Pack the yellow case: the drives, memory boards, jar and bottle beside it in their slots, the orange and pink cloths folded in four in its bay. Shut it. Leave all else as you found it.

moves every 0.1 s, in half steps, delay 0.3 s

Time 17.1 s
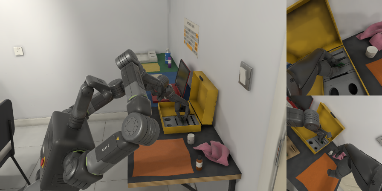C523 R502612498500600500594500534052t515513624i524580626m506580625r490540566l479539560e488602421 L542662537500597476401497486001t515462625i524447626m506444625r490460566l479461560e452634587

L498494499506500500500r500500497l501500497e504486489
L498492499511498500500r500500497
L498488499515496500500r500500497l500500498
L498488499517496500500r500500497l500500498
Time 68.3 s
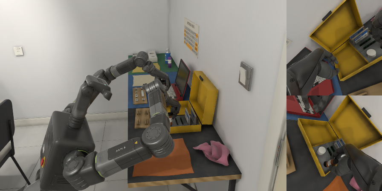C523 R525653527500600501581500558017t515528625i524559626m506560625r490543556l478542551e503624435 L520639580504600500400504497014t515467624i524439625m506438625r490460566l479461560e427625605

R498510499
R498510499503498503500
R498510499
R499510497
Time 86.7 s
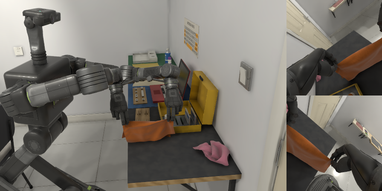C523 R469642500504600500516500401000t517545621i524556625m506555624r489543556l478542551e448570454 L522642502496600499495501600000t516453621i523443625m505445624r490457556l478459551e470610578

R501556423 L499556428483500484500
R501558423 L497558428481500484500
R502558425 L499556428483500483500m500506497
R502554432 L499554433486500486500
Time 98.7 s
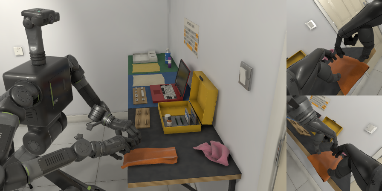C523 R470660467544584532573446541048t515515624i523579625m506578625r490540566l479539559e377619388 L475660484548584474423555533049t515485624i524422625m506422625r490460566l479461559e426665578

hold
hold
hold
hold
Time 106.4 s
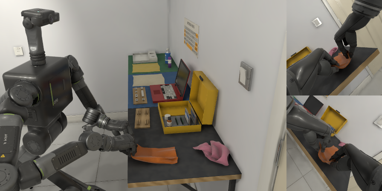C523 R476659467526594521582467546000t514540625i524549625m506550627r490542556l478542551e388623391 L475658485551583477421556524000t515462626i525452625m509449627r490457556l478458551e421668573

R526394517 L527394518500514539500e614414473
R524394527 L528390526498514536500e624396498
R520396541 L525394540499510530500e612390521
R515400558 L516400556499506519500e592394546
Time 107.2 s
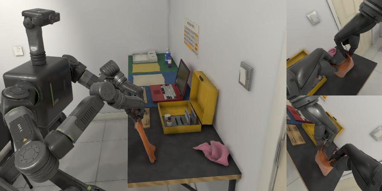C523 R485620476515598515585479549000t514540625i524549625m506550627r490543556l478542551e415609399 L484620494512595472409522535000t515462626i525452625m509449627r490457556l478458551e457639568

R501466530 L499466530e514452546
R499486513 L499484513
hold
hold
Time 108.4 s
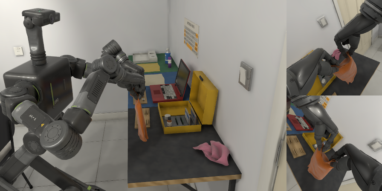C523 R486604490515598515585479549000t514540625i524549625m506550627r490543556l478542551e429600409 L486604508510595471409520536000t515462626i525452625m509449627r490457556l478458551e467619586

B503499503
B512497513
L500498500 B527494527
B539492540
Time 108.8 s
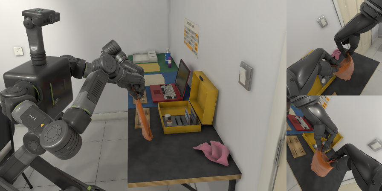C523 R486604490515598515585479549000t514540625i524549625m506550627r490543556l478542551e429600409 L485604508510595471409520536000t515462626i525452625m509449627r490457556l478458551e467619586

B543491543
R509504499 B537492538
B525494524
hold
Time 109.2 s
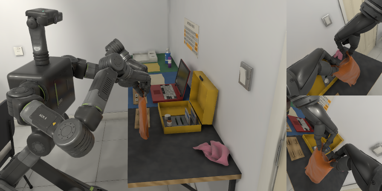C523 R495603495515598516581479554000t514540625i524549625m506550627r490543556l478542551e445600409 L493603513512595472407521530000t515462626i525452625m509449627r490457556l478458551e471619588

hold
hold
hold
hold
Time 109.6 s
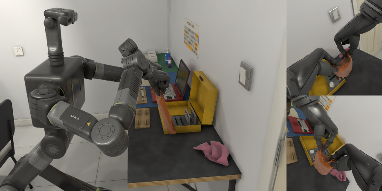C523 R510604499512598517577480561000t514540625i524549625m506550627r490543556l478542551e464600410 L507604517513595473405519523000t515462626i525452625m509449627r490457556l478458551e476618591

hold
hold
hold
hold
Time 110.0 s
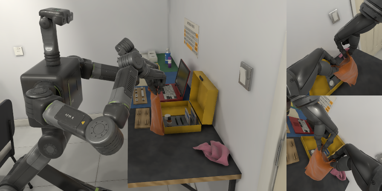C523 R507604499513598517577479560000t514540625i524549625m506550627r490543556l478542551e463600411 L504604517514595473405520523000t515462626i525452625m509449627r490457556l478458551e475619591

hold
hold
R499500502 L499500502
R498500514 L498500514e495492524
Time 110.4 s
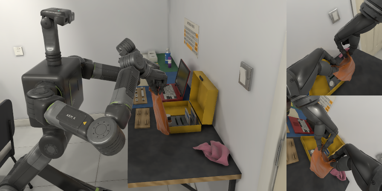C523 R508604499513598517577479560000t514540625i524549625m506550627r490543556l478542551e463600411 L505604517513595473405520523000t515462626i525452625m509449627r490457556l478458551e476619591

R496502531502502501500 L498502532e488484551
R497504557501504503500 L500504558500502500500e476476587
R497508576503506503500 L501508582e460486598
R497508598503508503500 L502510602499504502500e443502604
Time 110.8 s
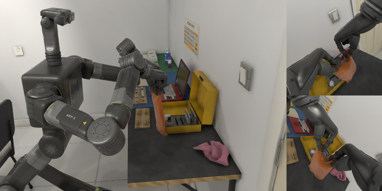C523 R508604500513598517577479560000t514540625i524549625m506550627r490543556l478542551e464600411 L505604518513595473405520523000t515462626i525452625m509449627r490457556l478458551e475618592

R497510609503510503500 L502512613501504503500
R497512615502510505500 L502512619501504503500
R498514611502508505500 L502512619501504503500
R498512607505508504500 L505512612501504503500
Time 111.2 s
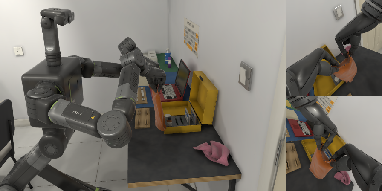C523 R508606514511598518580480557000t514540625i524549625m506550627r490543556l478542551e470600422 L505606532513595473405520524000t515462626i525452625m509449627r490457556l478458551e468616610

R501510600506508502500 L508512603502504501500e423510564
R515510590507508499500 L521512593501502496500e432514546
R533512578507506494500 L535512583501500492500e443512533
R552512564508504490500 L552512568503498486500e461510521
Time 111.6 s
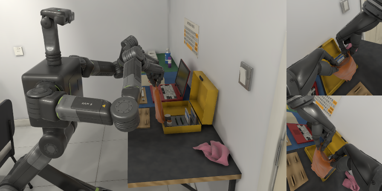C523 R507608536509598519584482552000t514540625i524549625m506550627r490543556l478542551e477598441 L506608555510596473405518527000t515462626i525452625m509449627r490457556l478458551e452618629

R565514552510504487500 L566512557503498482500
R573514543510504485500 L571514544503496482500
R572516535508502486500e501492530 L570514539503496482500
R570522528507500488500e502474522 L570522530503498486500
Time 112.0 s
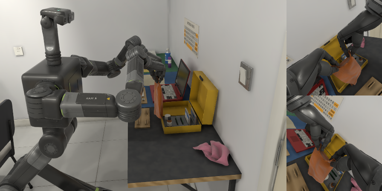C523 R513611554512597523585478547000t514540625i524549625m506550627r490543556l478542551e479598456 L512611573515595474407522528000t515462626i525452625m509449627r490457556l478458551e440620636

R572526520506500491500e501468520 L569526521502498490500
R569534511e500468517 L567534510
R566542501e499476519 L563542504
R564548496501502498500e498496525 L562550501
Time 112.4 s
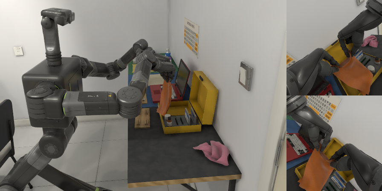C523 R528615562520594527584469545000t514540625i524549625m506550627r490543556l478542551e479597462 L527615582525594476409532527000t515462626i525452625m509449627r490457556l478458551e440623635

R564552498 L561554499501500498500
R561560499504502495500 L561560499503500497500
R559562498509500495500 L558560500509500495500
R553560496514502493500 L555558498516500493500
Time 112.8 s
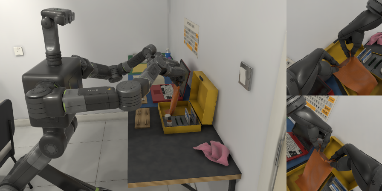C523 R541623564522593529583467544000t514540625i524549625m506550627r490543556l478542551e478592466 L541623584527593476409533527000t515462626i525452625m509449627r490457556l478458551e445626630

R546556497516504492500 L546554497518498492500
R529554497516504492500 L530550495518498492500
R510550497512502492500 L510546497513500494500
R482542497501500498500 L481542499503500499500
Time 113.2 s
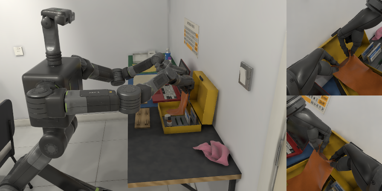C523 R554635565525591533583463542000t514540625i524549625m506550627r490543556l478542551e477600472 L553636584529594481410534529000t515462626i525452625m509449627r490457556l478458551e450630623

R458536496492498503500 L457538500490500503500
R442534498484498507500 L442538500483500506500
R439538497484498508500 L438538499480500507500
R438544499486498507500 L439544497485500505500
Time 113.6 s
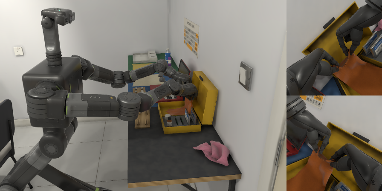C523 R557646565529588539582457538000t514540625i524549625m506550627r490543556l478542551e476608474 L556646584532594489411534531000t515462626i525452625m509449627r490457556l478458551e450633621

R439548495490498504500 L439548495
R443548497494498500500 L445548497500504500500
R450544495493500497500 L449544497505508498500
R456540497491500496500 L458538496508510497500
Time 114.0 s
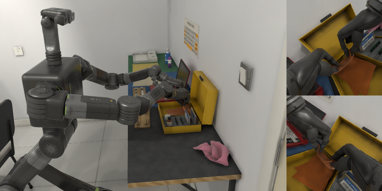C523 R546654564524592530583464543000t514540625i524549625m506550627r490543556l478542551e476611470 L545654584529593478410534527000t515462626i525452625m509449627r490457556l478458551e438638626

R466530499491500496500 L467532495510510497500
R477520499493500495500 L477522497507508499500
R484514498 L484514498507506499500
R490506498498500499500
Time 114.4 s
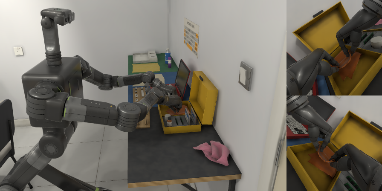C523 R536663564525594525582466545000t514540625i524549625m506550627r490543556l478542551e475616467 L535663583529593479412535532000t515462626i525452625m509449627r490457556l478458551e428640630

L494500498
hold
hold
hold
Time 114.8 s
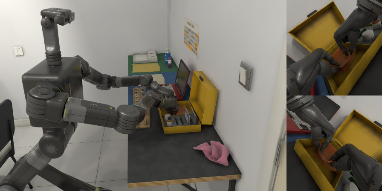C523 R532667564527594522582466546000t514540625i524549625m506550627r490543556l478542551e474619467 L532667583529594482414534537000t515462626i525452625m509449627r490457556l478458551e426640631

hold
hold
R500496496 L500496496
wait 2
R497498497
hold
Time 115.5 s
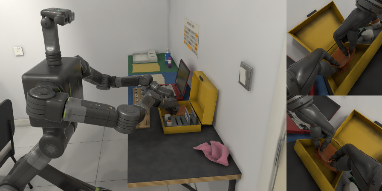C523 R533667564527594522582466546000t514540625i524549625m506550627r490543556l478542551e474618467 L532667583529594482413534537000t515462626i525452625m509449627r490457556l478458551e426640631

hold
Rt502519493i497493497m500491494r500500501l500499501 Lt502478493i496506498m497509495r500500501
Rt502508496i499501499m500499496r500498503l501498503 Lt501489496i499498500m498502497r500501502l501502502
Rt501496498i501512501m500509498r500498506l501498506 Lt501502498i500491500m499492498r500501505l501502506
Rt500491500i500514501m499511499r500498508 Lt501507499i501486501m499490499r500502505l500501505
Rt500489501i499510500m500510500l500499503 Lt500509500i499487500m498490500l500501503
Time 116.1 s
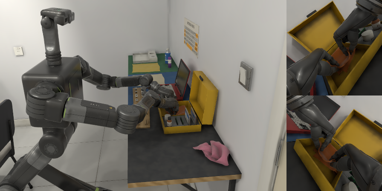C523 R533667563527594522582466546000t514540625i524549625m506550627r490543556l478542551e474618466 L532667583529594482413534537000t515462626i525452625m508449627r490457556l478458551e426640631

Rt500493500i499503499m500505500r500500504l500500502 Li499493500m499495500r500500502l500500502
Rt500498500m500501500l500500502 Lt500502500i499499499r500500502
Li500501500r500500502l500500502
R496496499t500497500i500503500m500503500l500500501 L494496498t500503500i500498500m500497500r500500502
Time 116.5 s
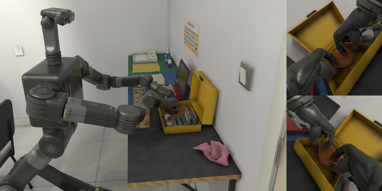C523 R533667563527594522582466546014t515533624i524563626m506561625r490540564l479540557e474618466 L532667583529594482413534537013t515467625i524438626m507439625r490459562l478461556e426640631

R492494499m500503500l501500501 L490494498r500500502l500500502
R484486498 L484488498l501500501
R475478497 L477478499r500501501
R472466495 L474466500r500501501
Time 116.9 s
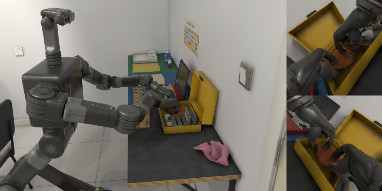C523 R532667563527594522582466546019t515530624i523564625m506564625r490540566l478540559e474618466 L531667583529594482413534537019t515470625i524436625m506436625r490459564l478461559e426640631

R474454494e505488487 L476452501
R476440490t500495500i500505500m500505500 L477440504t500505500i500495500m500495500
R476432486 L474432505
R477428478497506501500t500497500i500503500m500503500 L468424498503504503500i500496500
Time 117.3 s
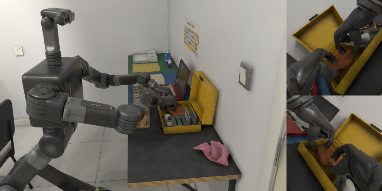C523 R528662563527594522582466546022t515528624i523565625m506566625r490540566l479540559e475617464 L527663583529594482413534537022t515472625i524435625m506434625r490460566l479461560e423638633

R481434462496514505500 L464424483505508509500t500502500
R492442441493528508500 L464422462511512515500i500499500
R506454416490542513500 L465428436519516523500
R520466402490552515500 L472436426521518523500
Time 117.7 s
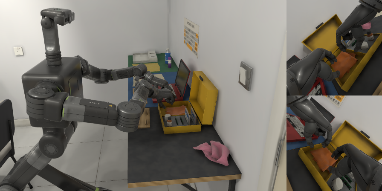C523 R524650559527594520583467544031t515524624i523570625m506570625r490540566l479540559e476612460 L522649583528594482414533538032t515476625i524430625m506430625r490460566l479461560e422632638

R530480398491554516500 L479452435518516520500
R537492396493554517500e500490483 L485468457512510513500
R542500396498552516500e499500480 L490482477507506509500
R548508392500554517500e496504477
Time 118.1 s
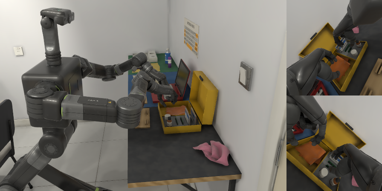C523 R526642543523597508595476520031t515524624i523570625m506570625r490540566l479540559e478605455 L516637572513599491415516550033t515477625i524429625m506429625r490460566l479461560e434627636

R551512389502554516500
R552514387502554516500
R550516391503552514500e501484481 L499498497
R548520397504550512500e502482486
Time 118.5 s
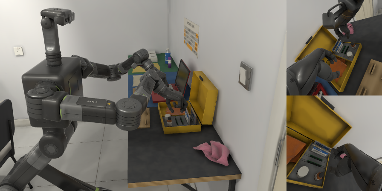C523 R535642522513599500598487485031t515524624i523570625m506570625r490540566l479540559e478604451 L514634568507600495416509554033t515477625i524429625m506429625r490460566l479461560e442625632

R544526406503544510500e499494491
R537538420501536507500
R530552437500526504500
R525558448500520500500
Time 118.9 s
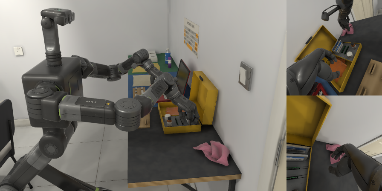C523 R545647501503600500588497452031t515524624i523570625m506570625r490540566l479540559e477602447 L514634568507600495416509554033t515477625i524429625m506429625r490460566l479461560e443625632

R523558453498516499500
R518550462498512499500
R513534473501508498500
R506518485501506498500
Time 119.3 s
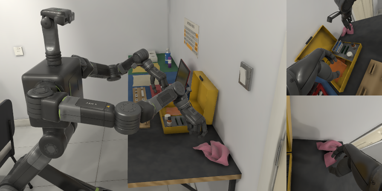C523 R551657489500600500578500437031t515524624i523570625m506570625r490540566l479540559e477605446 L514634568507600495416509554033t515477625i524429625m506429625r490460566l479461560e442625632

R501506492
hold
hold
hold
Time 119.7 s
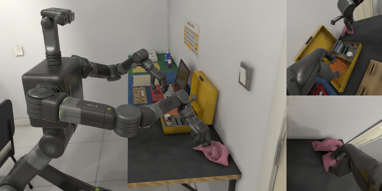C523 R554664484500600500574500433031t515524624i523570625m506570625r490540566l479540559e476609447 L514634568507600495416509554033t515477625i524429625m506429625r490460566l479461560e442625632

R498504499
R496518499502500501500
R496532499
R497536497
R498530499
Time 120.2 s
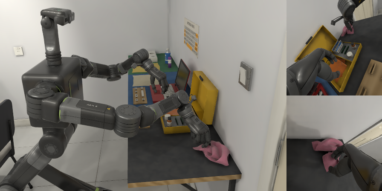C523 R554664484500600500574499433031t515524624i523570625m506570625r490540566l479540559e476609447 L514634568507600495416509554033t515477625i524429625m506429625r490460566l479461560e442625632

R498518499500500500500
R496510499
R495506496m500502501
Rt500501500i500501500
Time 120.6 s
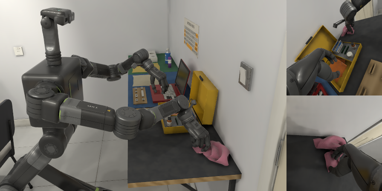C523 R554670485501600500574500433030t515524624i523569625m506568624r490540566l479540559e476612448 L514634568507600495416509554033t515477625i524429625m506429625r490460566l479461560e442625632

Rt500506499i500499500m500499500r500500499
Rt501510499i500497500m500497500r500500497l500500497
R497504497t500500501i501500501m500500501r500500501l500499500
R496504499t500498501r500500501
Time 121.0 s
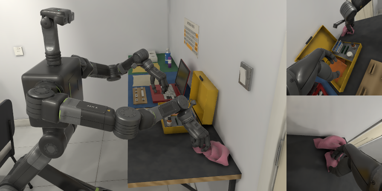C523 R554670485501600500574499433029t515524624i523569625m507568624r490540566l479540559e476612448 L514634568507600495416509554033t515477625i524429625m506429625r490460566l479461560e442625632

R496504500500500500500t500503499i500498500m500498500r500500501l500500501
Rt501510497i499496499m500496499r500500497l500501498
Rt501510497i499495499m500495499l501500497
R496504499r500500497l501501497
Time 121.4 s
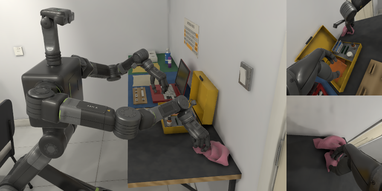C523 R554670484501600500574499433025t515528624i524568625m507567625r490540566l479539559e476612448 L514634568507600495416509554033t515477625i524429625m506429625r490460566l479461560e442625632

R494504498r500500497l501501498
Rt500502500i500497500m500499500r500500497l500500498
Ri500497500m500499500r500500497l500500498
R496506499t500502500i500496499m500498500r500500497l500500498
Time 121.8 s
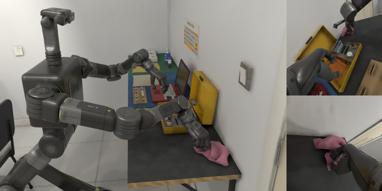C523 R554670484501600499574499433011t516538621i523565625m506562624r490540562l479540556e476612448 L514634568507600495416509554033t515477625i524429625m506429625r490460566l479461560e442625632

Rl500501498
Rt500502500i500496499m500498500r500501498l500501498
hold
Ri499496500m500498500l500501499
Rt500502500r499501499
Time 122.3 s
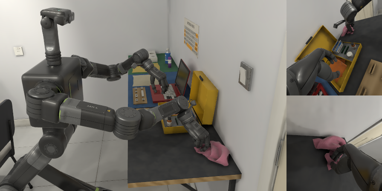C523 R554670484501600499574499433006t516540621i523563624m506560624r490540558l479541552e476612448 L514634568507600495416509554033t515477625i524429625m506429625r490460566l479461560e442625632

hold
Rt500502500i500495499m500498500r499501499
Rt500502500r500502499
Rt500507497i499493498m499496498
Rt500510496i499491498m499494498
R495504502t501509496
R495502502i499492498
R495500502t501506498i499492498m500496499
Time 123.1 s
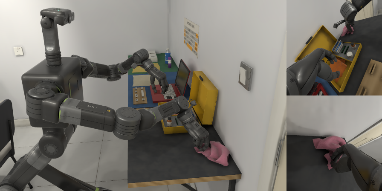C523 R554670484501600499574498433000t516544621i523560624m506556623r490543556l478542551e476612448 L514634568507600495416509554033t515477625i524429625m506429625r490460566l479461560e442625632

R496494500t500506498i499492497m500497499
R496486500i499491497
R496476499t500507497m500497498
R496470499m500497499
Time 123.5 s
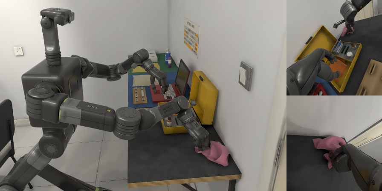C523 R554670484501600499574499433000t517549620i523559625m506552622r490543556l478542551e476612448 L514634568507600495416509554033t515477625i524429625m506429625r490460566l479461560e442625632

R499476497
R498486499t501506498
R499494497i498494498
Rt499489505i500502501m501504503r500498507l501498506
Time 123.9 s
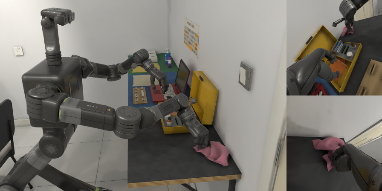C523 R553667484501600500574499433000t516550619i524555624m506551622r490543556l478542551e476610447 L514634568507600495416509554033t515477625i524429625m506429625r490460566l479461560e442625632

Rt499492505i500498501m501500503r500497510l501497509
Rt499494504
Rt498497501m500500501r500500502l500500502
R499498502497500497500t499490500i500506500m500509500r500500501l500500501
